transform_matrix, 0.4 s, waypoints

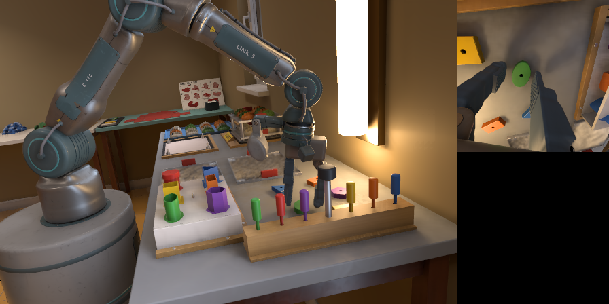R 520 -281 27, -13 8 -99, -83 54 15, 48. Base. Camera 197 -886 336, 28 92 -26, 94 -32 -11
matrix: -0.550 -0.826 -0.126 0.520 -0.835 0.544 0.082 -0.281 0.001 0.151 -0.989 0.027; gripper: 0.048
base: 0.000 0.000 0.000

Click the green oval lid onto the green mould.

matrix: -0.550 -0.826 -0.124 0.522 -0.835 0.545 0.081 -0.283 0.001 0.148 -0.989 0.015
